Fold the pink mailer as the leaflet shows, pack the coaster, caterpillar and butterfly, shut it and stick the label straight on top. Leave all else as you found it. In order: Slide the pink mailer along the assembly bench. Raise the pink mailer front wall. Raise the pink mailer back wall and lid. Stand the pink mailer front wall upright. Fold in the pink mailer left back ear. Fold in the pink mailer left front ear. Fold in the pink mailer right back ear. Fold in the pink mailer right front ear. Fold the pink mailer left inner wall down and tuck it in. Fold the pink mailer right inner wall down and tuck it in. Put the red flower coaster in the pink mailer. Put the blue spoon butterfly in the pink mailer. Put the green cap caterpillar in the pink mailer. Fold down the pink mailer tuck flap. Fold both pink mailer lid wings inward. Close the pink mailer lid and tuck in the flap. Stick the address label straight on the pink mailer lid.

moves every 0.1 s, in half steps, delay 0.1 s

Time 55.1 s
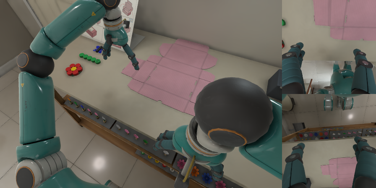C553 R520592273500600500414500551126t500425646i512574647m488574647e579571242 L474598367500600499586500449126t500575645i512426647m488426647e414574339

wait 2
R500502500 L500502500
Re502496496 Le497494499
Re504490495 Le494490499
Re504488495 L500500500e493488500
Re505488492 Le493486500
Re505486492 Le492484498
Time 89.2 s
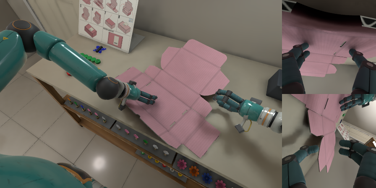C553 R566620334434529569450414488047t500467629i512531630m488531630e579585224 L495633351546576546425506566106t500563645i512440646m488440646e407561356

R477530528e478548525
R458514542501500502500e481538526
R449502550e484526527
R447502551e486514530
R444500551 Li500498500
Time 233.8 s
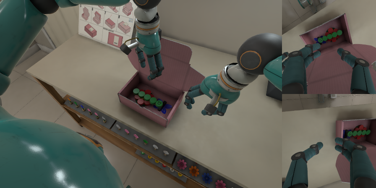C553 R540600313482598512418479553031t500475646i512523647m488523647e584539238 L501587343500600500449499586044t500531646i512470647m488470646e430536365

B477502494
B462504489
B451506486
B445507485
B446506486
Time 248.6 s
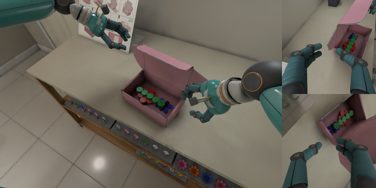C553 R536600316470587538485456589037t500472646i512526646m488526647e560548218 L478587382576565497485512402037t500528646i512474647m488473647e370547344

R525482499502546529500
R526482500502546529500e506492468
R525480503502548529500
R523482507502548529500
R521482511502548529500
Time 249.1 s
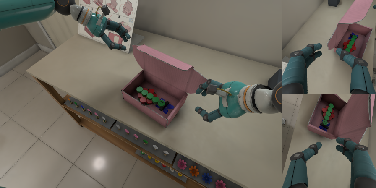C553 R542595317467579552532457585037t500472646i512526646m488526647e561548211 L478587382576565497485513402037t500528646i512474647m488473647e370547344

R520484513500548531500
R521482515502546529500
R521482515502546529500
R519482516502548529500
R518482517502548529500e497484492
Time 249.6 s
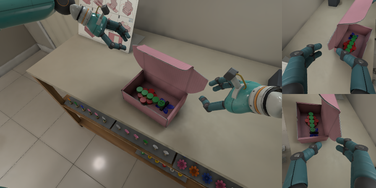C553 R548590321472569567575472560037t500472646i512526646m488526647e562547207 L478587382576565497485513402037t500528646i512474647m488473647e370547344

R518482517502546529500e497480495
R515488512501534521500e498488497
hold
hold
R500496500500500500500
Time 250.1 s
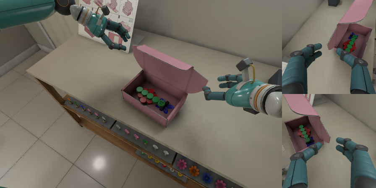C553 R551587324481565574593487536037t500472646i512526646m488526647e561544205 L478587382576565497485513402037t500528646i512474647m488473647e370547344

hold
hold
hold
R499512522493498507500 L519512505493500507500
R498522539484498512500 L536522508484500512500
R493530542484498512500 L540528504484500512500
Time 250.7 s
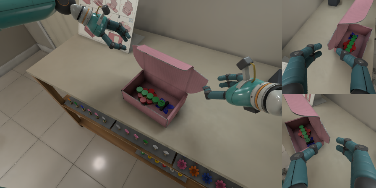C553 R551587326479566573593489536037t500472646i512526646m488526647e561545208 L479588383575566496485510402037t500528646i512474647m488473647e373548345

R488528533491500508500 L532528494491498508500
R481528523 L525526487
R480526517 L521526485
R487518510 L514518489
L505508497
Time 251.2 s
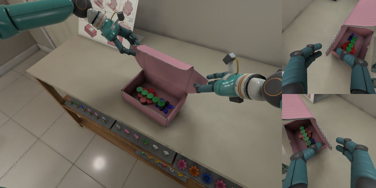C553 R547595334474570567593498537037t500472646i512526646m488526647e560549219 L488595381571570491485502401037t500528646i512474647m488473647e384551346

R497500499
hold
Rt500505500i500496500m500496500 Lt500495500i500504500m500505500
Rt500506500i500495500m500495500 Lt500494500i500505500m500506500
Rt500506500 Lm500506500
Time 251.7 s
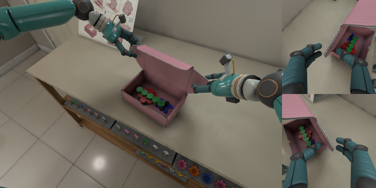C553 R546596335475570567593498537035t500473646i512526646m488526647e560549220 L488596381571570491485502401036t500527646i512474647m488474647e384551346

Rt500506500i500495500m500495500 Lt500494500i500505500m500506500
Rt500506500i500495500m500495500 Lt500494500i500505500m500506500
Rt500506500i500495500m500495500 Lt500494500i500505500m500506500
Rt500506500i500495500m500495500 Lt500494500i500505500m500506500
Rt500506500i500495500m500495500 Lt500494500i500505500m500506500
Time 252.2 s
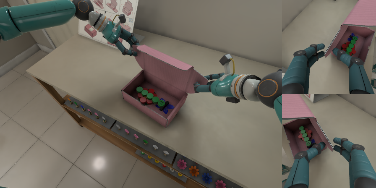C553 R546596335475570567593498537018t500483646i512518646m488518647e560549220 L488596381571570491485502401018t500518646i512482647m488483647e384551346

Rt500506500i500495500m500495500 Lt500494500i500505500m500506500
Rt500506500i500495500m500495500 Lt500494500i500505500m500507499
Rt500506500i500495500m500495500 Lt500494500i500505500m500502499
Rt500500499i500495500m500500499 Lt500500499i500505500
Ri500495500m500500499 Li500505500
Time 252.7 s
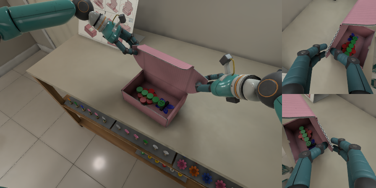C553 R546596335475570567593498537006t500490646i512512647m488514647e560549220 L488596381571570491485502401006t500511646i512488647m488488648e384551346

Ri500495500 L500500500t500501499i500505500
Rt500501500i500498500 Lt500498499i500500499
Rt500510496i500494497m500492497 Lt500489496i500506497m500508497
Rt500519491i500488494m500485494 Lt500480490i500512493m500515493
Rt500525486i500484491m500480491 Lt500475486i500517491m500521490
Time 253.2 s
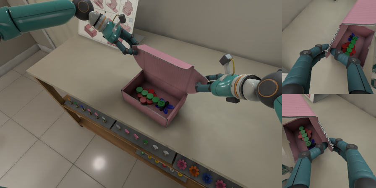C553 R546596335474570567593498537001t500491645i512506646m488513646e560549220 L488596380571570491485502401001t500509645i512494645m488488647e384551346

Rt500522487
Rt500522487i500484491 Lt500479488
hold
Rt500521488 Lm500519491
hold
R501500497500502500500 L497500499500498500500
R495502491503516498500 L493502493502486496500e472478496
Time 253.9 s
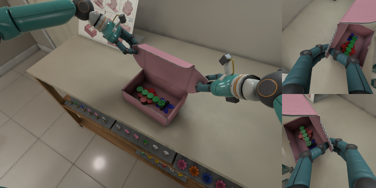C553 R546596335474570567593498537000t500493644i512505645m488511646e560549220 L488596380571570491485502401000t500507644i512495645m488490646e384551346

R486504485507530496500 L488502484506472494500e451464493
R481504481510534496500 L486502478506466491500
R481504481510532496500 L487504480506468491500
R483506484508528497500 L488504481505472492500
R487506487506524499500 L491502485503476493500
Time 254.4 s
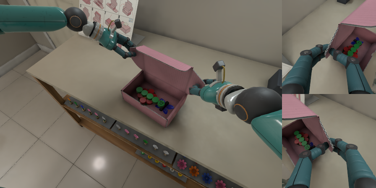C553 R543596332493566575599493515000t500493644i512505645m488512646e560542215 L486597377575566510507507401000t500507644i512495645m488489646e375543344

R488504488506522499500 L492502486503478493500
R489504490506522499500 L493504485501480494500
R488504491504526500500 L494504483500476496500
R484506493504528500500e501512516 L497504480500472496500
R481506495506532501500e499518524 L500504481500468493500e496520505
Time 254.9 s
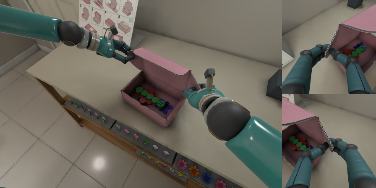C553 R540597329510561578599491494000t500493644i512505645m488512646e560544214 L484598373574562527528509404000t500507644i512495645m488489646e373535342

R478506495507534503500e498532532 L501504478499466491500e499538510
R476506496508532502500e497544537 L504506476501466490500e504550514
R474508500510530501500e495554541 L506506475503470489500e511552514
R471510502511528498500e492580545 L507508472503472489500e519552512
R472510503511526498500e486602546 L509508473502472487500e525566510
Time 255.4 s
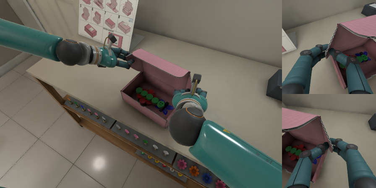C553 R535598327532556577593494465000t500494644i512505645m488511645e560553222 L484599367567556549555507417000t500507644i512495645m488490646e373545345

R473512502512524497500e480608540 L510510475503476486500e524586509
R475514501514520496500i500481490m500484493e474600535 L507512477506480487500t500480489i500517491m500517493e521600504
R476514503514518496500e471590532 L508512479506482487500e522604498
R477514505514518496500e465582531 L508512479506482487500e525600491
R478516502515514493500e466574521 L505516481510486486500i500518490m500514493e519594486
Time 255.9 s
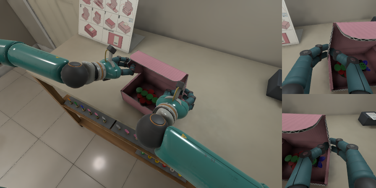C553 R529600327550545574584497445000t500494644i512507646m488509644e555578232 L485600361561546565572503431000t500507644i512494645m488492645e379567346

R483520499517508489500m500487495e473568505 L501520483514492484500e507586481
R483524496519504488500e477564493 L498522482517496485500e498582478
R483524496518502487500e477560489 L499522484517498485500e496580474
R485526495518500484500e476558484 L499524487518498484500t500479488m500513495e491576470
R487528494518498484500e476560477 L497526488520500483500e486576466
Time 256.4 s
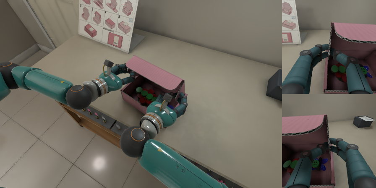C553 R525603325560528575578501437000t500493644i512507646m488508644e547596233 L484604358560529575578500437000t500508644i512494645m488493644e380590341

R489528493518498484500e475560471 L497526488521502485500e482576459
R489528493518498484500e471562468 L495526489521502485500e479578452
R490528495518498484500e468562463 L496526490519502486500e480580444
R492528495518498484500e462566458 L497526492520500487500e480580437
R493528497516498483500i500479489m500488495e454568453 L497524492520500487500e483582426
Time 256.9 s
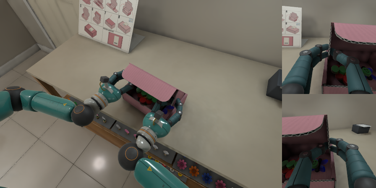C553 R523609323563505578578501437000t500493644i512507646m488508644e541612225 L482610355562506578578499438000t500508644i512494645m488493645e374610329

R493528497516498483500e442572449 L499526494519502486500e484586409
R495524496512498488500e450556458 L498520497515502491500i500520489m500512494e489566422
Re475528478 L499512498e496532460
Le501508490
R499506503499500498500
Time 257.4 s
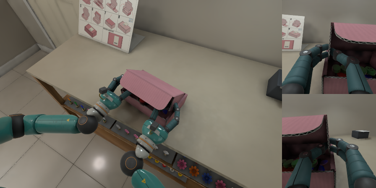C553 R522613322562488577578501438000t500493644i512507646m488508644e529626214 L481614354562489578578500438000t500508644i512494645m488493645e371628312

hold
Lt500480489i500519490m500510496
Lt500490495i500509496m500505498
Rm500489496 Lt500501500i500500501m500500501
Lt500502500i500498500m500499500
Lt500503500i500497500m500497500
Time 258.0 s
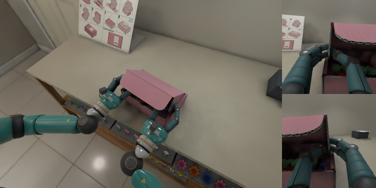C553 R522613322562488577578501437000t500493644i512507646m488508644e529626215 L481614354562489578578500438000t500509645i512493646m488492646e371628312

Lt500503499i500497499m500496499
Lt500509500i500490500m500490500
Lt500517501i500482501m500482501
hold
hold
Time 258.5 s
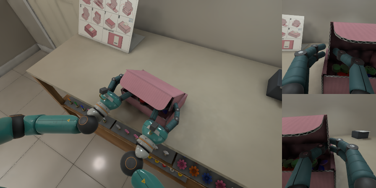C553 R522613322562488577578501437000t500493644i512507646m488508645e529626215 L481614354562489578578500437030t500524646i512478646m488477646e371628312

hold
L500500500i500498500
hold
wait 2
Ri500478488m500490496 L485500479e486516473
L459498448e464538430
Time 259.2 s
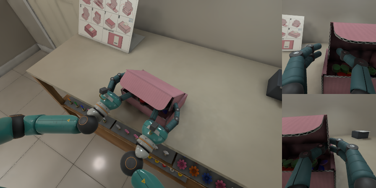C553 R522613322562488577578501437000t500493644i512507646m488508645e529626215 L481614354562489578578500437039t500528646i512473646m488472646e371628312

L439496451500502507500e440532426
L435492479499508517500e426502461
L439488519499518529500e412462514
L441484553499526540500e405420563
L452476560499528548500e411378600
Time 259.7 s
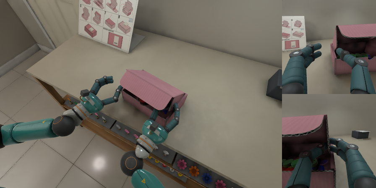C553 R522613322562488577578501437000t500493644i512507646m488508645e529626215 L466612349570501571571512430039t500528646i512473646m488472646e354629302

L467470549497530549500
L487464532497530549500
L505458516497528551500
L521454499497528551500
Rt500522487m500491497 L529452487495528550500
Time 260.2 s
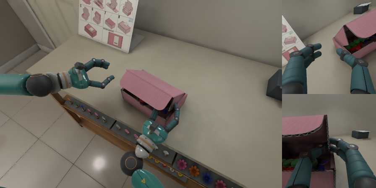C553 R522613322562488577578501437000t500493644i512507646m488508645e529626215 L461603358578536550537537415039t500528646i512473646m488472646e340588329

L535450481495526550500
L542448476497528551500
L546446472497530551500
L550448467497530551500
L555456464497530551500
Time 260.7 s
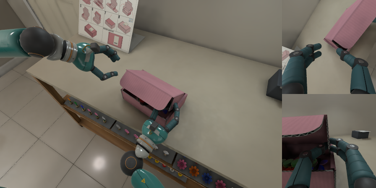C553 R522613322562488577578501437000t500493644i512507646m488508645e529626215 L471590352563571530495542410039t500528646i512473646m488472646e358563342

L564468456495530550500
L573482448496528547500
L583496437498528546500
L589506431498526546500
L589514431498524543500
